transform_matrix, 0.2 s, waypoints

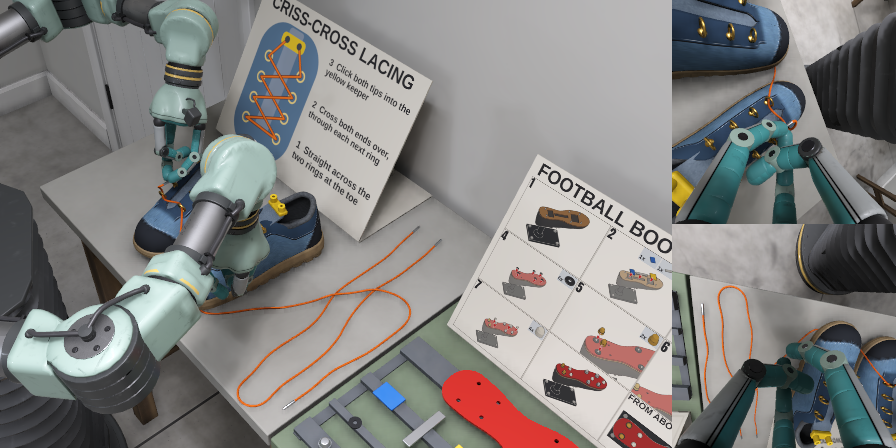R 515 -172 116, -11 6 -99, -12 99 7, 16, tips 0 24 115, 10 6 146, -11 6 146. L 459 108 118, -30 -41 -86, -73 -48 48, 9, tips 0 -28 102, 4 -1 145, -5 -1 145. Base. Camera 460 -954 1000, 18 69 -70, 97 -26 0
right matrix: -0.986 -0.122 -0.113 0.515 -0.129 0.990 0.057 -0.172 0.105 0.070 -0.992 0.116; gripper: 0.016; thumb: 0.000 0.024 0.115; index: 0.010 0.006 0.146; middle: -0.011 0.006 0.146
left matrix: 0.616 -0.729 -0.298 0.459 -0.772 -0.484 -0.411 0.108 0.156 0.484 -0.861 0.118; gripper: 0.009; thumb: 0.000 -0.028 0.102; index: 0.004 -0.001 0.145; middle: -0.005 -0.001 0.145
base: 0.000 0.000 0.000

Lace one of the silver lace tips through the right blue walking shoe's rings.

right matrix: -0.897 0.379 -0.227 0.542 0.400 0.915 -0.049 -0.227 0.189 -0.134 -0.973 0.096; index: 0.012 0.006 0.146; middle: -0.010 0.006 0.146
left matrix: 0.615 -0.733 -0.291 0.459 -0.771 -0.483 -0.414 0.109 0.163 0.479 -0.863 0.118; gripper: 0.019; index: -0.012 0.001 0.135; middle: 0.013 0.002 0.134
base: 0.000 0.001 0.000
